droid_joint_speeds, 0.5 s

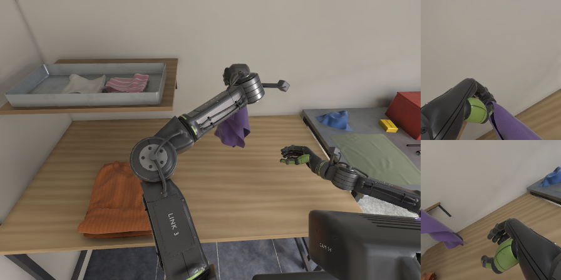R joints 81 57 -88 114 23 -30 143, 571 -103 162, 34 87 -35, 93 -36 -1, 38, tips 15 20 124, 21 73 126, 4 74 126, -13 74 122, -27 76 109. L joints 126 23 -99 77 58 -63 65, 661 90 416, 59 1 -81, -81 -2 -59, 0, tips 15 -49 120, 20 -57 125, 4 -55 124, -13 -52 122, -28 -54 110. Torso joints 305. Base. Camera -49 228 777, 76 -5 -65, -5 -100 1

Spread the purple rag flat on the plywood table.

[-0.24, -0.36, 0.17, -0.33, -0.37, 0.06, 0.25, 0.66, 0.000, 0.003, 0.000, 0.000, -0.003, 0.000, 0.000, -0.003, 0.000, 0.000, -0.008, 0.000, 0.000, -0.004, 0.000, 0.00, 0.00, 0.00, 0.00, 0.00, 0.00, 0.00, 1.00, 0.000, 0.000, 0.000, 0.000, 0.000, 0.000, 0.000, 0.000, 0.000, 0.000, 0.000, 0.000, 0.000, 0.000, 0.000, 0.000, 0.000, 0.000, 0.000]
